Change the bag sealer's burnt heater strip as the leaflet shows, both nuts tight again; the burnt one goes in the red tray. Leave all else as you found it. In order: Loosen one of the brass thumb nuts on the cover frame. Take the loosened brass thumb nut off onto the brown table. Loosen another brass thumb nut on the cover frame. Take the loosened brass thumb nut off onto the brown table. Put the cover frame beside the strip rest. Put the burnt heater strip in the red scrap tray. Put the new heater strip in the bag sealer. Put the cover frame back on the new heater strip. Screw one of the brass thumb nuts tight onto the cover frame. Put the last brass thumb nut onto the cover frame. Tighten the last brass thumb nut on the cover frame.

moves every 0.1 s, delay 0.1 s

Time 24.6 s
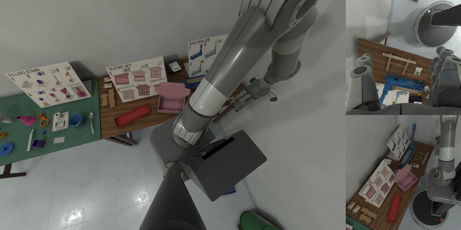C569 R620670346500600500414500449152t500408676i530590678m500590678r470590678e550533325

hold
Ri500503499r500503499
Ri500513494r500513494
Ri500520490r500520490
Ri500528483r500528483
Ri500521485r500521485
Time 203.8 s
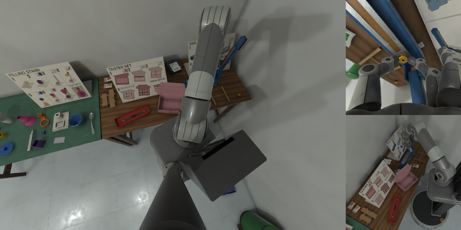C569 R586705428519598491539500592020t500477675i530595676m500520677r470606671e538570369

R500500498500480500500t500498500m500502500
R500500498500457500500t500498500m500502500
R500500497500446500500r500502498
R500500497500444500500t500501500i500522487r500516488
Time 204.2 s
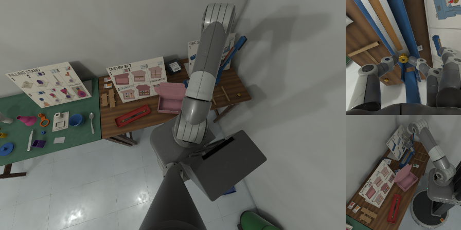C569 R586705427521598500496501600025t500475675i530596676m500524678r470605672e543565364

R500500498500445501500t500502500i500528482m500495499r500519485
R500500498500448501500t500507498i500517489m500488496r500514490
R501499499501463501500t500510497i500497502m500482494r500502498
R500499499501484501500i500492506r500495504
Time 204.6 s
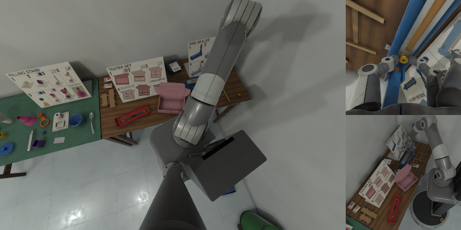C569 R586705427514598515424501566021t500477675i530619662m500522677r470619662e558561355

R499500500500511500500t500509497i500492505m500483494r500492506
R499500500500536500500t500510497i500492505r500492506
R499500501500550500500i500492505r500494504
R499499502500555500500t500509497i500492505r500494504
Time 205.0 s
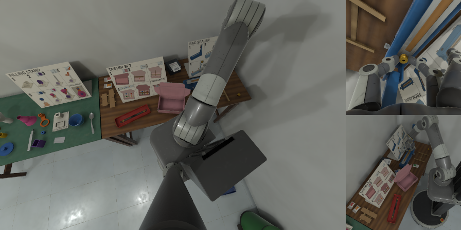C569 R586705427517598511446500584020t500478675i530608669m500521677r470611668e549562361

R500499502500557499500i500492505
R501500502499557499500i500492504m500484495r500495503e478520519
R501499502500545500500t500505498i500498501m500491497r500499501
R501499501500521500500t500501500i500504498m500499500r500502499
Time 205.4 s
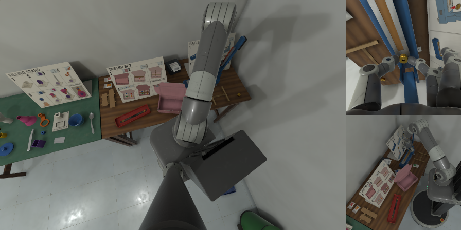C569 R586705427520598494529500596020t500478675i530598675m500521677r470605672e539570368

R501499499500493499500t500499500i500506497m500502500r500503498
R500500498500465500500t500498500m500503500
R500500498500448500500r500502498
R500500498500443500500r500505497
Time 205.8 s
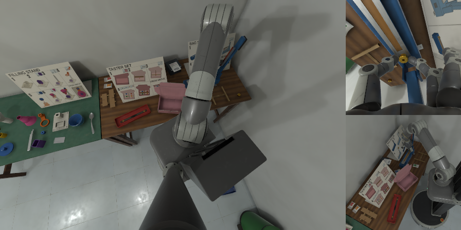C569 R586705427521598499505500600025t500476675i530603672m500524678r470605672e543565365

R500500498500444501500t500503500i500520486m500495499r500519485
R500500498500447501500t500507498i500514490m500488497r500516488
R501499498500455500500t500511496i500502498m500482494r500507494
R500499499501476500500i500492505m500484494r500498501
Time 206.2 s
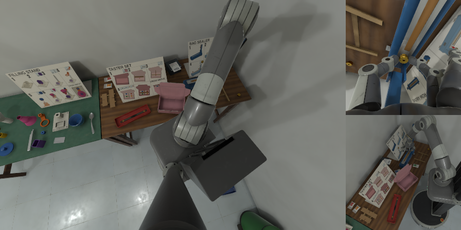C569 R586705427515598514428501570021t500477675i530617663m500522677r470616665e557561356

R500500500501501501500t500510497i500492505m500484494r500495503
R499500500500526501500i500492505r500498502
R499500501500545500500i500492505r500501500
R499499502500554499500i500493504r500502499
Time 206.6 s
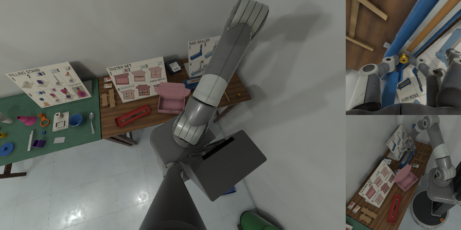C569 R586705427516598513439500579020t500478675i530606670m500521677r470608671e550562360

R499499502500556499500i500492504
R501500502500557500500i500492504r500499500
R501499502500553500500t500507498i500496502m500488496
R501499501499531500500t500502499i500502499m500496499
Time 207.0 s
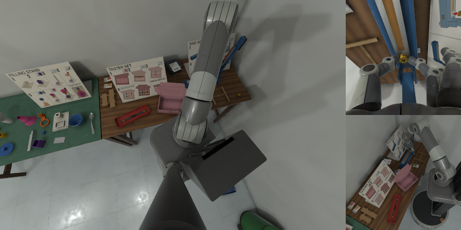C569 R586705427520598496522500598020t500478675i530597675m500521677r470607670e538569368

R501500500500505499500t500499500i500505497m500501500r500500501
R501500499500476500500t500498500m500502500r500498502
R500500498500453500500t500498500m500503500r500498501
R500500497500445500500i500501500r500501500e526481480
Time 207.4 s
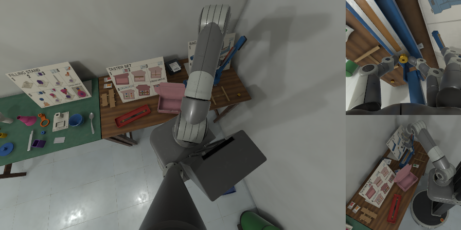C569 R586705427521598497513500599024t500475676i530601672m500523677r470607671e541566366

R499499498500444500500i500523485r500517486
R500499498500446500500t500504499i500521487m500493498r500519485
R501500498500449501500t500509497i500508495m500486496r500512491
R501500499500467501500t500511496i500494505m500483494r500501499
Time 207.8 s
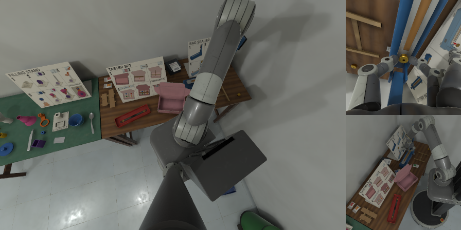C569 R586704427516598513433501575023t500476675i530621660m500522677r470616664e556561356

Rt500510497m500485495r500496503
R500500500500516500500i500496503r500494504
R499500501500540500500i500497502r500496503
R499500502500552500500i500496502m500484495
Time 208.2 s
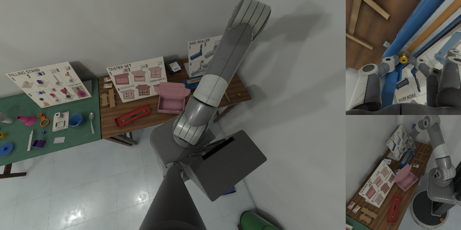C569 R586704427516598514433500574020t500478675i530612668m500521677r470609670e552561359

R500500502500555500500i500497502r500501499
R501500502500556499500i500496502
R501500502500556499500i500494503
R501500501500541499500i500496503r500497502
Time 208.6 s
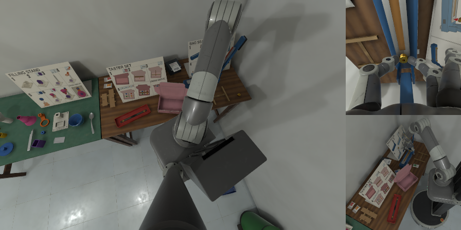C569 R586704427520598497513500599020t500478675i530606671m500521677r470608670e539568368

R501500500500517500500i500495503r500495503
R501500499500503500500
Ri500501499m500486495
Rt500508497i500501499m500487495r500498501
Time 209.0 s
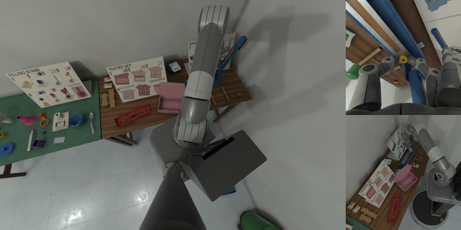C569 R586704428519598492539500592020t500478675i530600674m500521677r470604673e537570369

Rt500504499m500493498r500499500
R502500499t500499500i500498501m500500501r500501500
R502500499500484500500t500498500m500501500r500502499
R501500498499461500500t500497500m500502500
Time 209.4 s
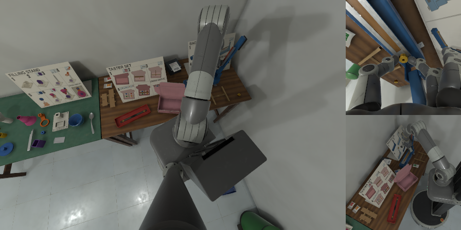C569 R586704427520598494530500595023t500476675i530601674m500522678r470605672e538569368

R500500497500448500500r500501499
R499500498500444500500t500500501i500505497r500506496
R499500498500445500500t500501500i500524483m500497499r500524482
R500500498500448501500t500505499i500519487m500491498r500522484
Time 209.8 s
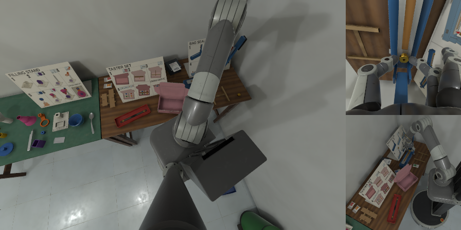C569 R586704427519598510450501586026t500475676i530609669m500524678r470606672e549562360

R501499499500459501500t500509497i500505496m500485495r500513490
R501500499500481501500t500510496i500494504m500483494r500500499
R500500499500506500500i500492506r500495504
R499500500500531500500t500509497i500492505m500483494r500496503
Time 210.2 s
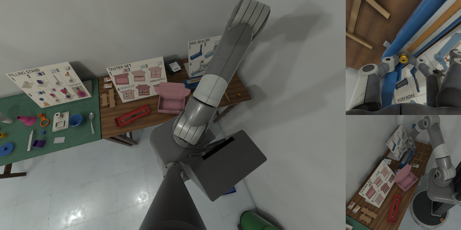C569 R586704427514598515425501566020t500478675i530613666m500521677r470611668e556561356

R499500501500547500500i500492505r500498501
R500500501500553500500i500492505r500498501e467510521
R500499502500555499500i500492505r500497502
R501499502500556499500i500492505r500495503
